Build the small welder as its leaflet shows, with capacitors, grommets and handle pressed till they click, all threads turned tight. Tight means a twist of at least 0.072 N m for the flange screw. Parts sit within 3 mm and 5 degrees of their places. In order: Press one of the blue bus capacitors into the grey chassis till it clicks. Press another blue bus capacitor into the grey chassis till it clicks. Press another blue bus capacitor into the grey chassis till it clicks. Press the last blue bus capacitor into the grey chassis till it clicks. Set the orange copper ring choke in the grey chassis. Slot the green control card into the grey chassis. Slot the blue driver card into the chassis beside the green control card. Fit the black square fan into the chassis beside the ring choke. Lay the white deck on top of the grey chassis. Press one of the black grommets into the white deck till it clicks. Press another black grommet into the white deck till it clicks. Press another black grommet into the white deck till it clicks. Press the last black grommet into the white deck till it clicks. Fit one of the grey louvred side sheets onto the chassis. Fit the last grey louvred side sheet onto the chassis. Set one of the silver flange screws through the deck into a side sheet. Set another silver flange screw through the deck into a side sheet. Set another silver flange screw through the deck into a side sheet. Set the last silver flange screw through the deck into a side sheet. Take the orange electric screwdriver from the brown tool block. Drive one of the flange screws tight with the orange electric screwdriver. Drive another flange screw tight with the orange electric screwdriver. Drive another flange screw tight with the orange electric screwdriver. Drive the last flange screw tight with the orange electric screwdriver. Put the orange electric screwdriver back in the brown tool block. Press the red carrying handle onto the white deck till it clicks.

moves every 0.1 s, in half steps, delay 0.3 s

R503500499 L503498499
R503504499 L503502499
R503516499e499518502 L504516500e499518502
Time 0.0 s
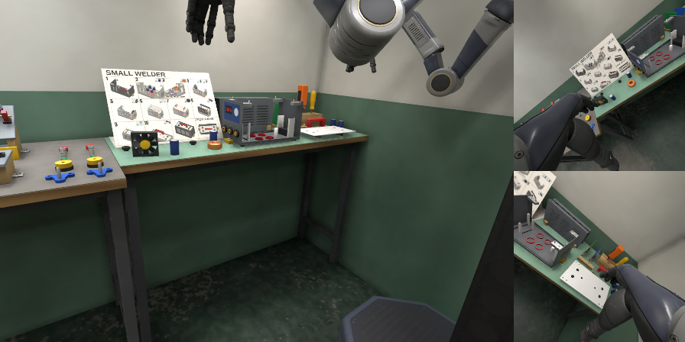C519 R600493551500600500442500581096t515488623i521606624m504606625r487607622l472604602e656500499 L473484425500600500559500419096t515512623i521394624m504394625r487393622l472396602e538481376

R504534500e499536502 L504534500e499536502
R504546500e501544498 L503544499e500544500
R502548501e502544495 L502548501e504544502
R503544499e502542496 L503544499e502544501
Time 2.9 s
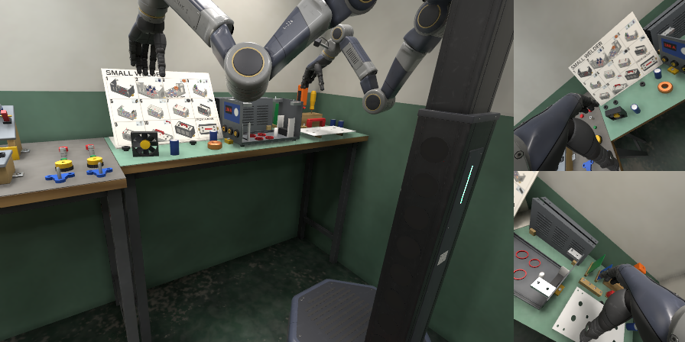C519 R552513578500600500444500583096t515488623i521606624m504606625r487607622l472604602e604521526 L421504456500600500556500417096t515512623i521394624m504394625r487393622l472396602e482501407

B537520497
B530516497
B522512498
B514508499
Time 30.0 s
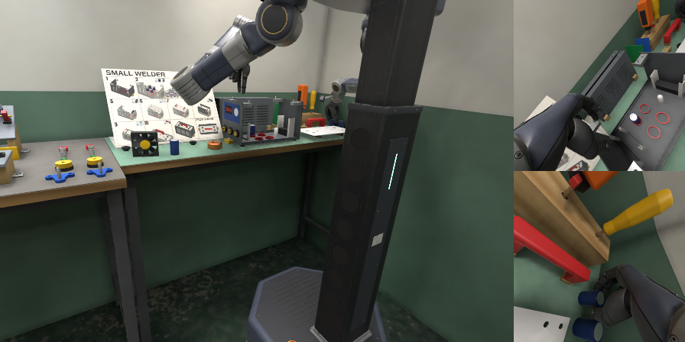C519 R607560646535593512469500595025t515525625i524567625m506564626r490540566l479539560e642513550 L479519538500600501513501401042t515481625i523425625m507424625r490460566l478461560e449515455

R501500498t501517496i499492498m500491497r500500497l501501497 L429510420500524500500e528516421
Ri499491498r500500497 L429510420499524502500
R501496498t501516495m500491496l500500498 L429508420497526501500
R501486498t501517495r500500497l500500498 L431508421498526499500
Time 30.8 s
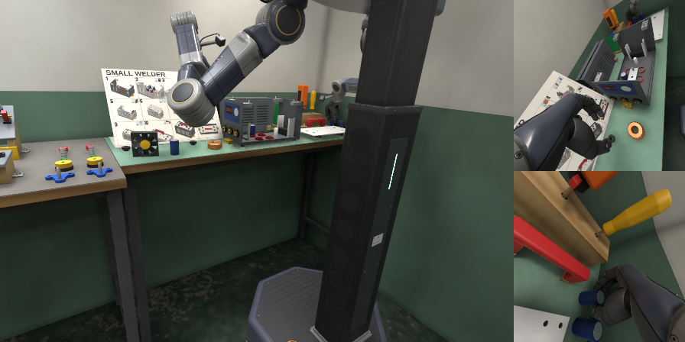C519 R607558646535593512469500595022t515529624i524567625m506564625r490540560l479540554e642512550 L448523504501600501475501403042t515481625i523425625m507424625r490460566l478461560e459521423

R461484426500514500500e498518484 L445552437499518502500e512496475
R455492418500516500500r500501499l500501499e491526484 L466576461498512499500e523518492
R455492418500516500500e488524487 L486594481498506499500e532532502
R457494418498516499500e484522491 L496590494499502502500e535534505
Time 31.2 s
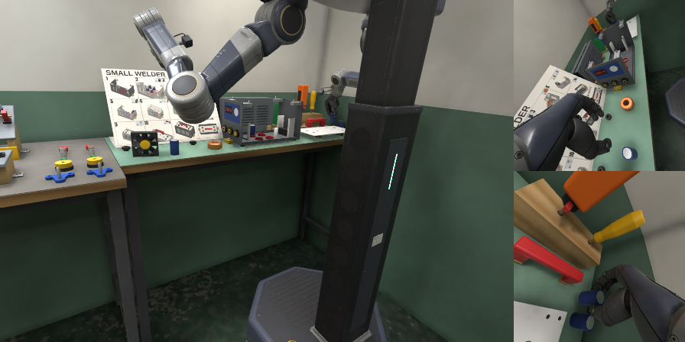C519 R603551637536593510474500597022t515529624i524567625m506564625r490541557l478541552e643512548 L433528487500600501459501409042t515481625i523425625m507424625r490460566l478461560e461517414

R457494418498516499500r499501499e480522496 L501574498e530528506
R457494420500514500500e477522499 L503550499
R463496427500514500500e475520503 L503528499
R474504451498510499500
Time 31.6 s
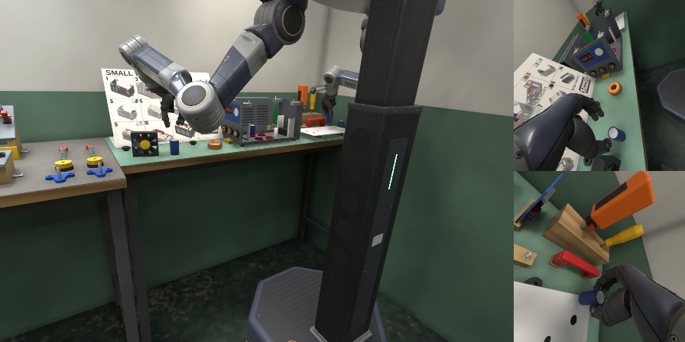C519 R593549619537593506486500599022t515529624i524567625m506564625r490542556l478542551e640518546 L429547483500600500455500411042t515481625i523425625m507424625r490460566l478461560e468524415

R488510476 L500502500
R497510492 L500498500
R501506498
hold
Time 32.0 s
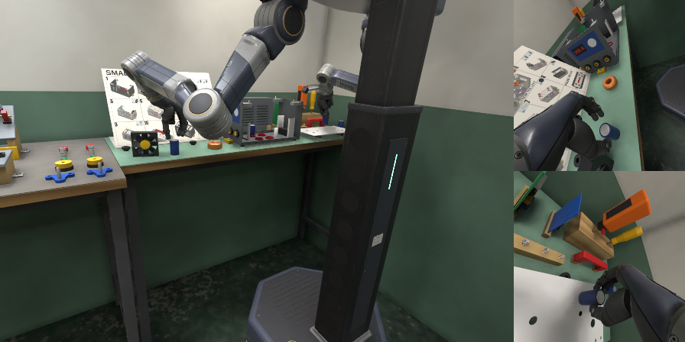C519 R586549606537593503494499600022t515529624i524567625m506564625r490542556l478542551e637521545 L429553483500600500455500411042t515481625i523425625m507424625r490460566l478461560e469525415

hold
hold
hold
hold
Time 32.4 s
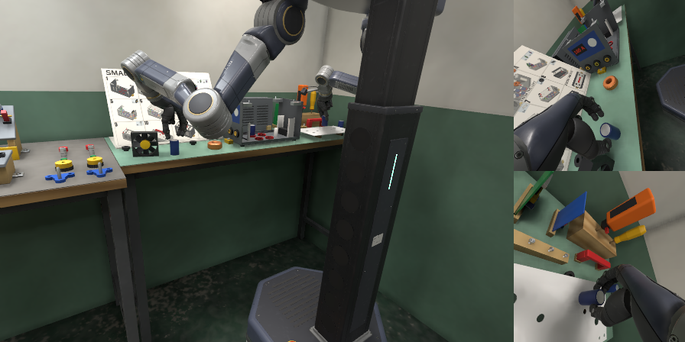C519 R585550606537593502494500600022t515529624i524567625m506564625r490542556l478542551e637521545 L429553484500600500455500411042t515481625i523425625m507424625r490460566l478461560e469525415

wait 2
R503500499 L504498500
hold
R503500499
hold
L500500500
R501500498499500502500
R503506497499500508500
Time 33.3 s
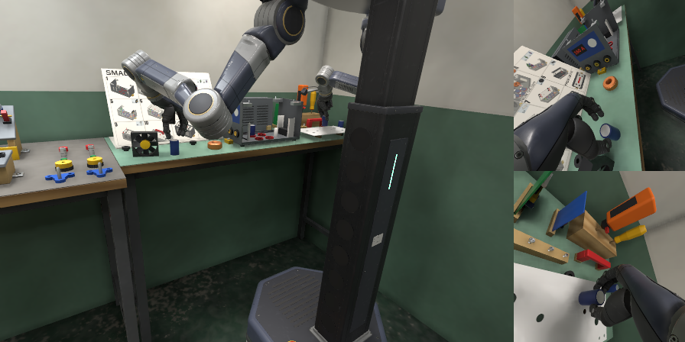C519 R586550606537593502494500600022t515529624i524567625m506564625r490542556l478542551e637522545 L430553484500600500455500411042t515481625i523425625m507424625r490460566l478461560e470525415

R505510498501500513500
R505510498500500511500
R503510497500500506500
R501510498500500504500
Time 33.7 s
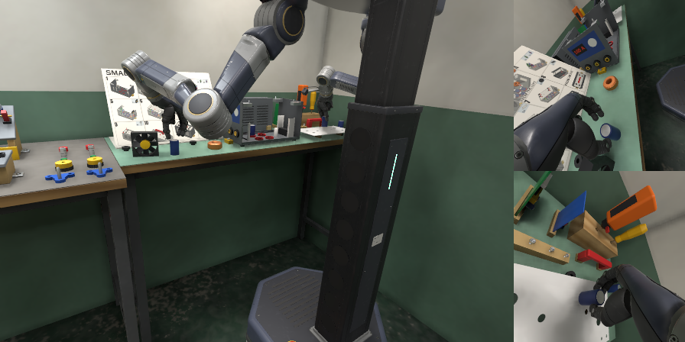C519 R586552606532595502494500600022t515529624i524567625m506564625r490542556l478542551e638523542 L430553484500600500455500411042t515481625i523425625m507424625r490460566l478461560e469525415

R501508498
hold
hold
Rt501513496i499493498m499494498r500501500
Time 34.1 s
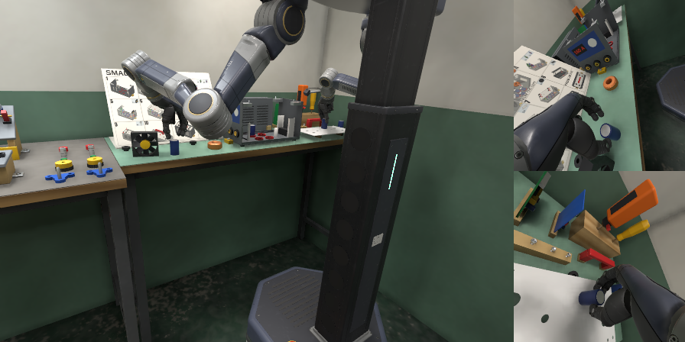C519 R586554606529596502494500600022t515529624i524567625m506564625r490542556l478542551e638524539 L430553484500600500455500411042t515481625i523425625m507424625r490460566l478461560e469525415

Rt500505499i500498499m500498499r500501500
Rt500499500i500501500m500501500r500499500
Rt500498500i500502500m501502500r500499500
Rt500497500i500503500m500503500
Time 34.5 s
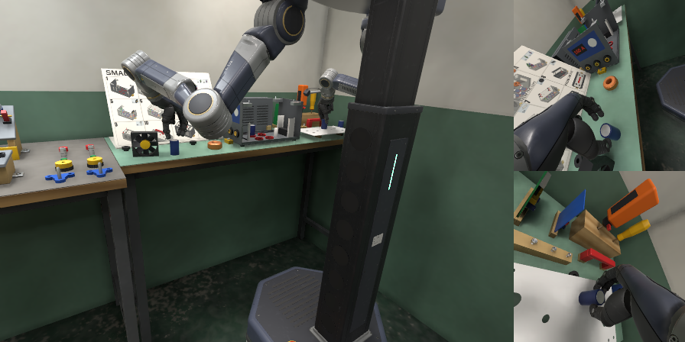C519 R586554606529596502494500600023t515528624i524567625m506564625r490543556l478542551e638524539 L430553484500600500455500411042t515481625i523425625m507424625r490460566l478461560e469525415

Rt500496500i500504500m500504500
Rt500492500i500507500m500509500r500500503l501498502
Ri500504500r500499504l500499502
Rr500499507l501498505
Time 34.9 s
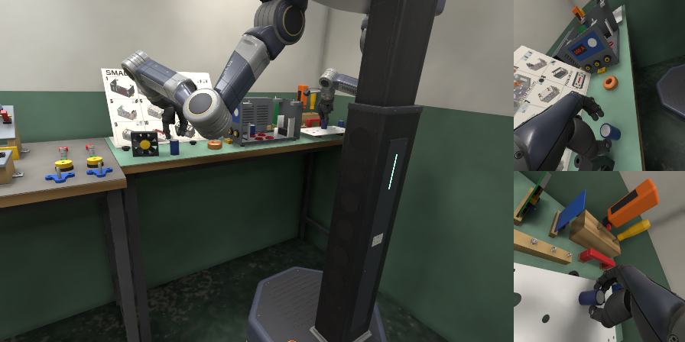C519 R586554606529596502494500600030t515525624i524571625m506567625r490542556l478542551e638524539 L430553484500600500455500411042t515481625i523425625m507424625r490460566l478461560e469525415

Rl500500504
Rr500499504l500499503
Rr500500502l500500502
Rr500500502l500500502
